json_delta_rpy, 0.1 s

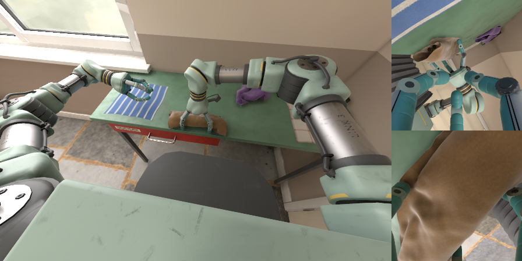R 468 72 757, -5 0 -100, -100 -1 5, 131, tips 0 -78 146, 61 35 147, -62 36 147. L 525 308 850, 1 -94 -34, 100 1 0, 26, tips 0 21 147, 18 -10 146, -18 -10 146. Base. Head 10 56. Camera 96 15 1247, 55 9 -83, 17 -99 0

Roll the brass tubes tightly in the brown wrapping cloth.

{"right": {"grip": 0.96}}
